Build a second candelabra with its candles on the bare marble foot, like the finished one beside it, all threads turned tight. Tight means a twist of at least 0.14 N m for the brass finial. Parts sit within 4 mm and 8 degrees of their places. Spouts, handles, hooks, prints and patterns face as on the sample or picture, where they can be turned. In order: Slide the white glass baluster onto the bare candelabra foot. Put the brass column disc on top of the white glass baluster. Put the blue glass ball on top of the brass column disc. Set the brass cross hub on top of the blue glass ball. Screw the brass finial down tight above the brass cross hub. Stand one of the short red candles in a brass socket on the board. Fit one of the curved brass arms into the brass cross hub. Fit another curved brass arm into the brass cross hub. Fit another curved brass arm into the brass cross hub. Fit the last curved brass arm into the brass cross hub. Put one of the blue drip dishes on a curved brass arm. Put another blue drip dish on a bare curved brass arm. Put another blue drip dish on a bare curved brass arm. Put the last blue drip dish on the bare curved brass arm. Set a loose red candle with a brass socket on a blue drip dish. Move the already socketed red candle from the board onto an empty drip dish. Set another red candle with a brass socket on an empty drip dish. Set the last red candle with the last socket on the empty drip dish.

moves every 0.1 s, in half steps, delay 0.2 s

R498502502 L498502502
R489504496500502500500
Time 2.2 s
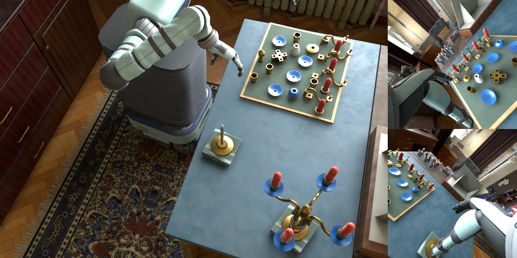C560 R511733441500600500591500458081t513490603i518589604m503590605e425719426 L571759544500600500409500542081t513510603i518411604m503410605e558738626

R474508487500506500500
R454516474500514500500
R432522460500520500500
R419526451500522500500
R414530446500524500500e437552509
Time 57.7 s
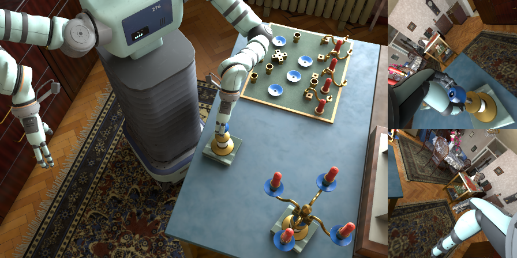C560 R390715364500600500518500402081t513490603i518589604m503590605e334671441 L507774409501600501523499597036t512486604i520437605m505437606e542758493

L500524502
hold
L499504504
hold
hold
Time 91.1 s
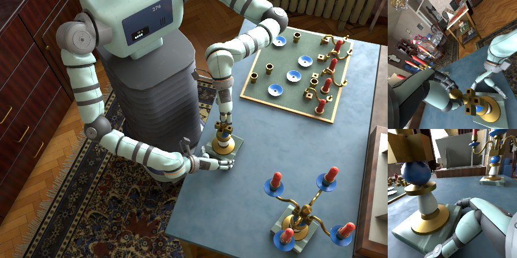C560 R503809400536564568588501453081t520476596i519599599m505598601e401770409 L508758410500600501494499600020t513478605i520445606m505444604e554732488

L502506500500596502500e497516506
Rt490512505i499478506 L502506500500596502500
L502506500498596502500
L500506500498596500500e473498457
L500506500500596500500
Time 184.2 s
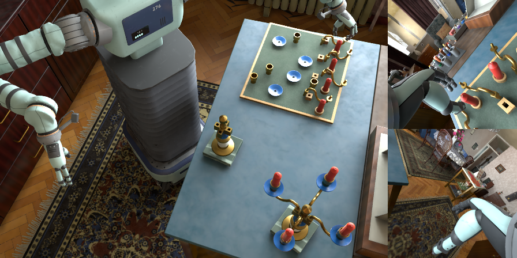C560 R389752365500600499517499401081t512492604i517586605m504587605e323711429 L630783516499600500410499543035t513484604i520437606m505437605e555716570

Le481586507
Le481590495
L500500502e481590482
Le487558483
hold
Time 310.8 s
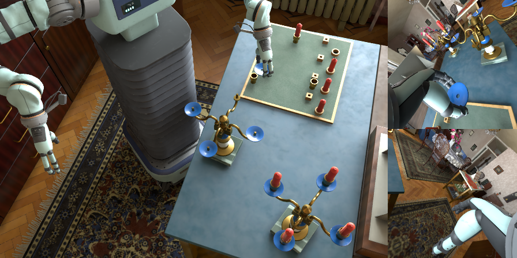C560 R389728364500600499517499401081t512492604i517586605m504587605e323685429 L541761459500600497468503595053t513493604i520428605m505429605e533747551

L439460429e512500398
L439464430e503496399
L441468433498502502500e495494404
L451482445
L468502464
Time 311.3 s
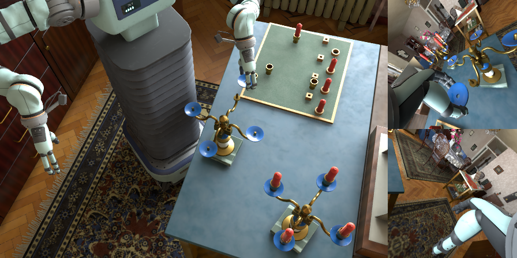C560 R389728364500600499517499401081t512492604i517586605m504587605e323685429 L525751439500600496469503595053t513493604i520428605m505429605e534747524

L483510483
hold
hold
L502502502498500500500
hold
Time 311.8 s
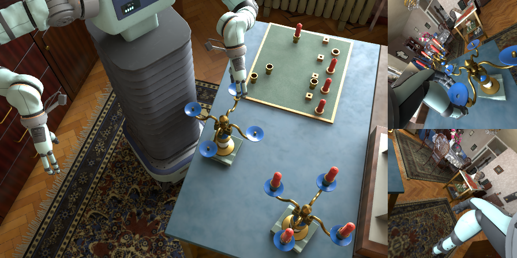C560 R389728364500600499517499401081t512492604i517586605m504587605e322686429 L520751433499600496469504595053t513493604i520428605m505429605e532748518

hold
L501510504502500502500
L505518505501500506500
L507520505501500506500
L505520505501500504500
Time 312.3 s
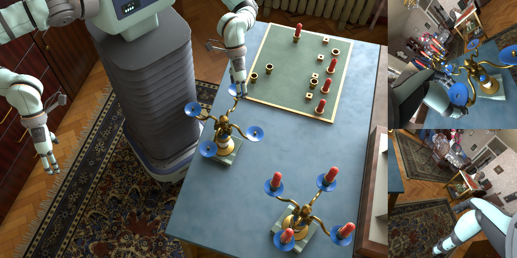C560 R389729364500600500517499401081t512492604i517586605m504587605e322686429 L520753433497600496469503595053t513493604i520428605m505429605e532748519

L502518502
L500516502
L500518502
L500520502
L500520502
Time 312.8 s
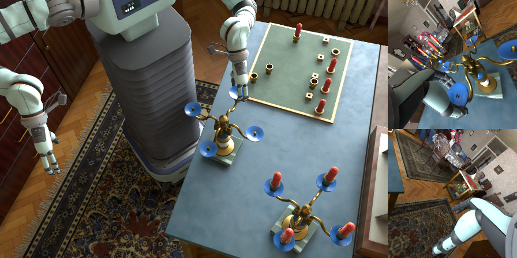C560 R389729364500600499517499401081t512492604i517586605m504587605e322686429 L520757433495600497469502595053t513493604i520428605m505429605e531749521

L502520502
L502514502
hold
hold
hold
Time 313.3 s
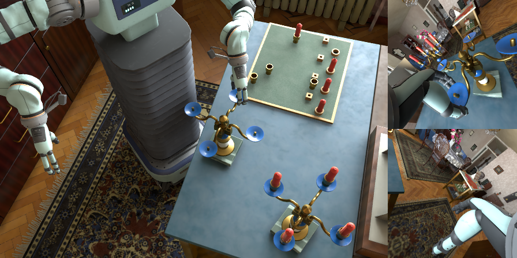C560 R389729364500600499517499401081t512492604i517586605m504587605e323686429 L520761433495600497469502595053t513493604i520428605m505429605e530750522

hold
hold
L499500504
hold
hold
hold
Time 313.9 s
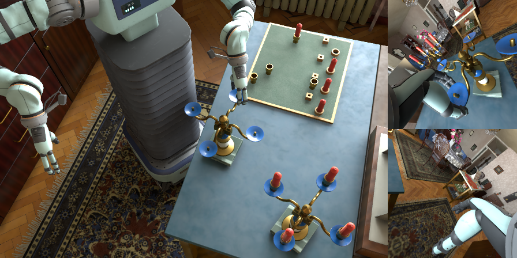C560 R389729364500600499517499401081t512492604i517586605m504587605e323686429 L520761433495600497469502595053t513493604i520428605m505429605e530750523

Lt500498500i500501500m500501500
Lt500501500i500501500m500501500
Li500499500m500499500
Lt500502500i500498500m500498500
Lt500502500i500497500m500497500
Lt500503500i500496500m500497500
Lt500506500i500494500m500494500
hold
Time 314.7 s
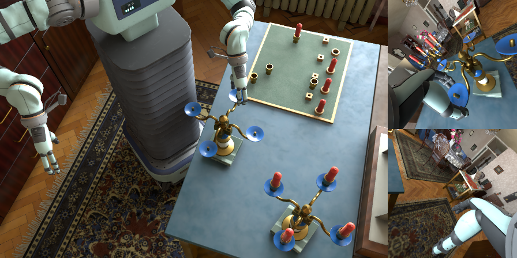C560 R389729364500600499517499401081t512492604i517586605m504587605e323686429 L520761433495600497469502595058t513496604i520425605m505426605e530750522

Lm500496500
Lt500501500
L501492504
L503476505
L515464509
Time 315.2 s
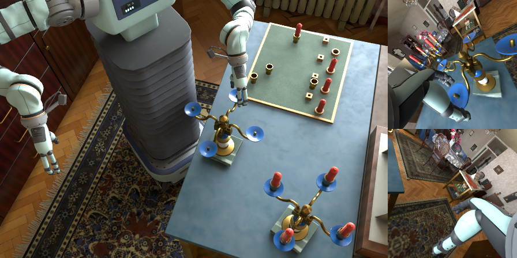C560 R389729364500600499517499401081t512492604i517586605m504587605e323686429 L520760433495600497469502595068t513501604i520421605m505421605e531750522

L534460516500498500500
L559474524500494500500
L582502533500492500500
L593522539502490498500e518492548
L594530541502490498500e512494549
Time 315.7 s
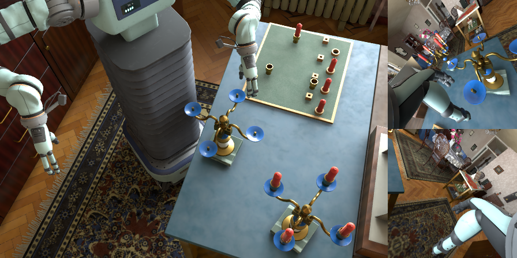C560 R389729364500600500517499401081t512492604i517586605m504587605e323686429 L533753438495600497466502594068t513501604i520421605m505421605e537746526

L594532541500492498500e510492546
L595532539500492498500
L593534539500490498500
L593534539501490496500
L593534539503490496500
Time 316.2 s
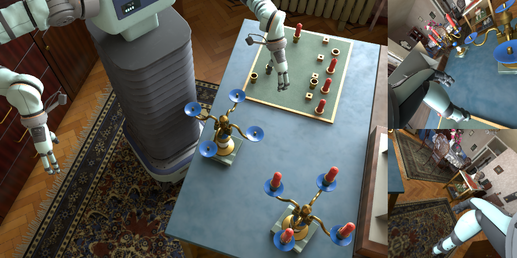C560 R389728364500600499517499401081t512492604i517586605m504587605e322686429 L559761449496600497458501591068t513501604i520421605m505421605e539744539

L593534539502490498500
L593532539500492498500e508490510
L593532539500492498500
L593534539501490496500
L591536536501490496500
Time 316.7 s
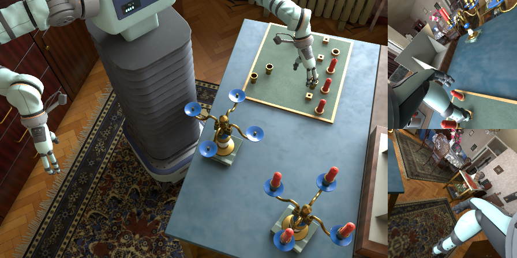C560 R389728364500600499517499401081t512492604i517586605m504587605e322686429 L585770459497600499451500587068t513501604i520421605m505421605e541741543

L587540536502492498500
L584542533502492498500
L567540526501492496500
L542536517
L519526509500498498500
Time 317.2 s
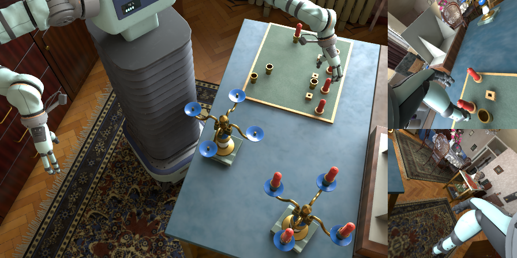C560 R389728364500600499517499401081t512492604i517586605m504587605e322686429 L608780468499600500444500583068t513501604i520421605m505421605e545738539

L506510503
hold
hold
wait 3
L498502500
hold
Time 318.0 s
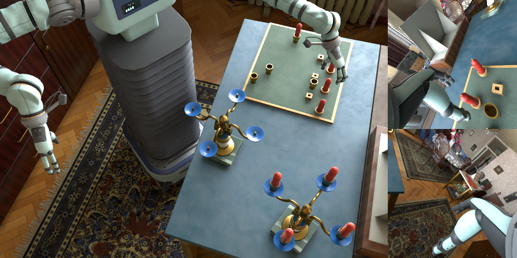C560 R389728364500600499517499401081t512492604i517586605m504587605e322686429 L611783469500600500443500582068t513501604i520421605m505421605e545738538

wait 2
Lt500494500i500505500m500506500
Lt500488500i500511500m500511500
Lt500488500i500512500m500512500
Lt500488500i500511500m500511500
Lt500497500i500501500m500501500
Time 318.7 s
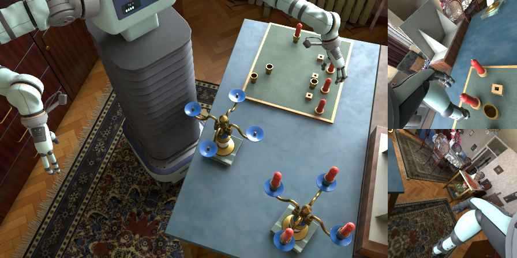C560 R389728364500600499517499401081t512492604i517586605m504587605e322686429 L610783469500600500443500582054t513494605i520428605m505428605e545738538

Lt500496500i500501500m500502500
Li500503500m500503500
Lt500499500i500502500m500501500
Lt500497500i500503500m500502500
Lt500499500i500501500
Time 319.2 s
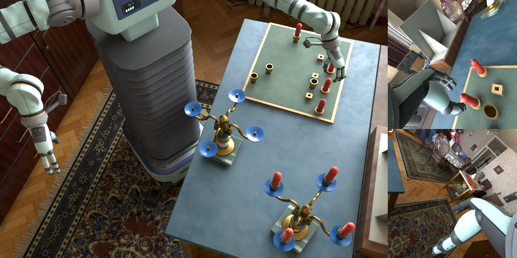C560 R389728364500600499517499401081t512492604i517586605m504587605e322686429 L610783469500600500443500582038t513486605i520435606m505435605e545738538

L500510500t500496500i500503500m500502500
L500526500t500499500i500501500
L500542500498500498500
L500554500
L500550500
L500538500
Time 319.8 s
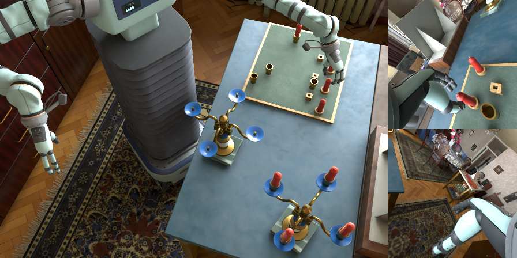C560 R389728364500600499517499401081t512492604i517586605m504587605e322686429 L611790468501600499443501582034t513484605i520437606m505437605e544740535

L500522502
L500510502
hold
hold
Lt500498500i500503500m500502500
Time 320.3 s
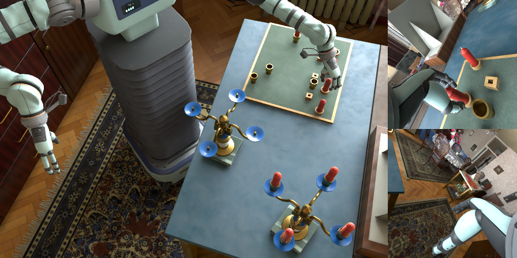C560 R389728364500600499517499401081t512492604i517586605m504587605e322686429 L611797468501600499443501582034t513484605i520437606m505437605e543740533

Lt500495500i500506500m500505500
hold
Lt500495500i500506500m500505500
Lt500495500i500506500m500505500
Li500506500m500505500
Lt500496500i500506500m501505500
